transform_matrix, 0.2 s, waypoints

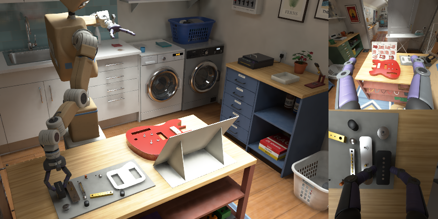R -250 -709 64, 1 -20 -98, -100 -7 0, 28, tips 0 -22 146, 0 23 146. L 292 -60 545, 21 -95 -21, -98 -21 0, 126, tips 0 75 146, 0 -74 147. Base. Camera -299 -1812 979, 40 79 -46, 90 -44 3
right matrix: 0.071 -0.997 0.012 -0.250 -0.976 -0.072 -0.205 -0.709 0.205 0.003 -0.979 0.064; gripper: 0.028; thumb: 0.000 -0.022 0.146; index: 0.000 0.023 0.146
left matrix: 0.045 -0.977 0.208 0.292 -0.209 -0.213 -0.954 -0.060 0.977 -0.001 -0.214 0.545; gripper: 0.126; thumb: 0.000 0.075 0.146; index: 0.000 -0.074 0.147
base: 0.000 0.000 0.000

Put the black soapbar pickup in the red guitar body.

right matrix: 0.070 -0.997 0.015 -0.249 -0.976 -0.072 -0.204 -0.708 0.204 0.000 -0.979 0.074; gripper: 0.013; thumb: 0.000 -0.008 0.141; index: 0.000 0.001 0.138
left matrix: 0.046 -0.977 0.207 0.292 -0.208 -0.212 -0.955 -0.060 0.977 0.001 -0.213 0.545
base: -0.001 0.000 0.000
